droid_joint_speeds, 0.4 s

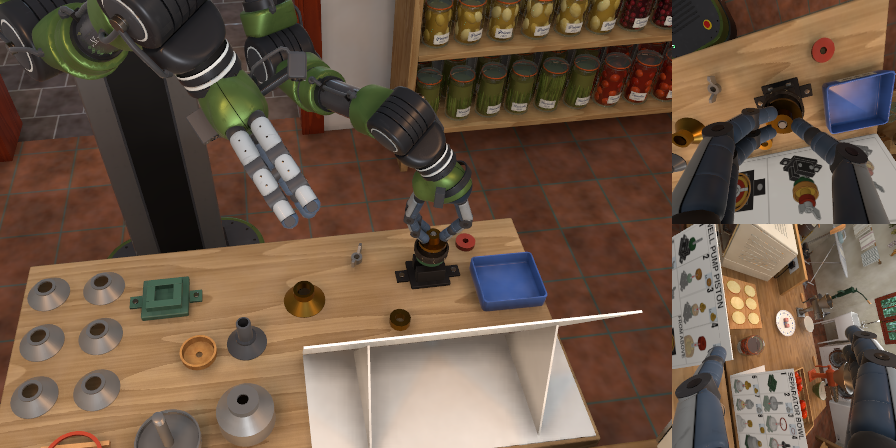R joints -26 65 62 18 -107 29, 792 159 484, 75 34 -57, 65 -21 73, 126, tips 0 -75 146, 12 74 147, -12 74 147. L joints 18 17 92 -26 -79 -140, 578 431 116, 0 0 -100, 50 87 0, 15, tips 0 17 145, 12 -16 147, -12 -15 147. Torso joints 719. Camera 1242 58 968, -64 19 -74, 30 95 -1

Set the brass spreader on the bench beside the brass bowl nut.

[0.00, 0.00, 0.00, 0.00, 0.00, 0.00, 0.00, 0.000, 0.000, 0.000, 0.000, 0.000, 0.000, 0.000, 0.000, 0.000, -0.10, 0.02, 0.12, -0.04, -0.17, 0.01, 1.00, 0.000, 0.000, 0.000, 0.000, 0.000, 0.000, 0.000, 0.000, 0.000, 0.000]
